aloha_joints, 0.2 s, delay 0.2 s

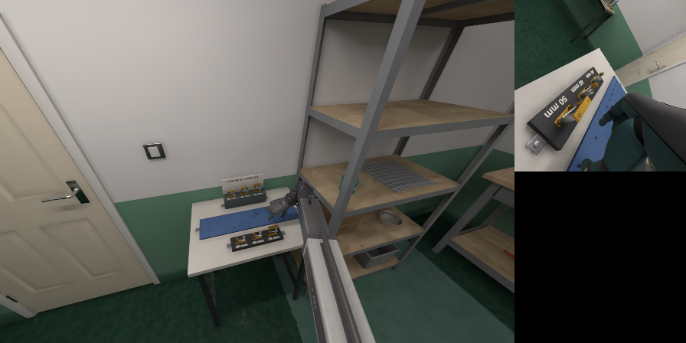R joints -2 90 161 40 -89 -115, 691 141 86, 27 10 -96, -35 94 0, 33, tips 15 11 122, 15 83 123, 6 36 87, -9 31 78, -18 32 70. Torso joints 581. Base. Camera 43 179 783, 84 8 -53, 9 -100 0
[-0.031, 1.572, 0.161, 0.703, -1.550, -2.007, 0.36, 0.015, 0.011, 0.122, 0.015, 0.083, 0.123, 0.006, 0.036, 0.087, -0.009, 0.031, 0.078, -0.018, 0.032, 0.070, 0.581, 0.000, 0.000, 0.000]

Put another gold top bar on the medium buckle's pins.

[0.000, 1.542, 0.239, 0.711, -1.510, -2.054, 0.36, 0.015, 0.012, 0.122, 0.015, 0.083, 0.123, 0.006, 0.036, 0.086, -0.009, 0.031, 0.078, -0.018, 0.032, 0.070, 0.581, 0.000, 0.000, 0.000]
